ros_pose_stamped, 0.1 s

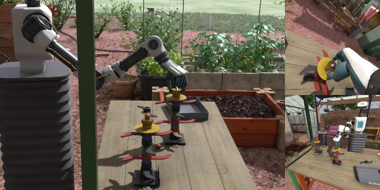R 609 -361 238, 0 -1 -100, 89 -45 0, 21, tips 15 22 124, 15 73 125, 7 44 66, -9 40 59, -21 40 53. Base. Camera 190 -2082 788, 15 94 -31, 99 -15 1
pose: {position: {x: 0.6090, y: -0.3610, z: 0.2377}, orientation: {x: 0.851, y: 0.525, z: -0.004, w: 0.002}}
gripper: {position: 0.0214}
thumb: {thumb_x: 0.0154, thumb_y: 0.0220, thumb_z: 0.1243}
index: {index_x: 0.0149, index_y: 0.0727, index_z: 0.1253}
middle: {middle_x: 0.0067, middle_y: 0.0439, middle_z: 0.0658}
ring: {ring_x: -0.0094, ring_y: 0.0401, ring_z: 0.0587}
little: {little_x: -0.0212, little_y: 0.0397, little_z: 0.0535}
base: {forward: 0.0000, left: 0.0000, turn_left: 0.000}

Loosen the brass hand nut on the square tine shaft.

pose: {position: {x: 0.6094, y: -0.3611, z: 0.2389}, orientation: {x: 0.689, y: 0.724, z: -0.003, w: 0.000}}
gripper: {position: 0.0065}
thumb: {thumb_x: 0.0154, thumb_y: 0.0370, thumb_z: 0.1208}
index: {index_x: 0.0169, index_y: 0.0562, index_z: 0.1218}
middle: {middle_x: 0.0067, middle_y: 0.0439, middle_z: 0.0638}
ring: {ring_x: -0.0095, ring_y: 0.0410, ring_z: 0.0570}
little: {little_x: -0.0211, little_y: 0.0406, little_z: 0.0521}
base: {forward: 0.0000, left: -0.0001, turn_left: 0.000}
